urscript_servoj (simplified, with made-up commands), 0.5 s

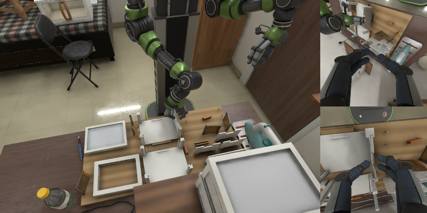R joints -26 -5 90 -28 -98 -64, 387 -108 133, 0 15 -99, 0 99 15, 16, tips 0 -17 145, 12 16 146, -12 16 146. L joints 17 -21 142 0 -108 -92, 355 213 378, 33 -57 -75, -8 78 -62, 17, tips 0 18 145, 12 -16 147, -12 -16 147. Torso joints 831. Base. Camera 830 -273 842, -59 11 -80, 20 98 -1
right: servoj([-0.4577, -0.0914, 1.5624, -0.4956, -1.7158, -1.1194])
right: rq_move(224)
right: set_thumb([0.000, -0.017, 0.145])
right: set_index([0.012, 0.016, 0.146])
right: set_middle([-0.012, 0.016, 0.146])
left: servoj([0.2996, -0.3646, 2.4707, -0.0041, -1.8906, -1.6007])
left: rq_move(221)
left: set_thumb([0.000, 0.018, 0.145])
left: set_index([0.012, -0.016, 0.147])
left: set_middle([-0.012, -0.016, 0.147])
set_torso([0.831])
set_base([0.000, 0.000, 0.0000])

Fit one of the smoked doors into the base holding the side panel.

right: servoj([-0.1637, -0.0744, 1.5619, -0.5551, -1.7071, -1.4664])
right: rq_move(222)
right: set_thumb([0.000, -0.018, 0.145])
left: rq_move(220)
set_base([0.000, 0.000, 0.0001])
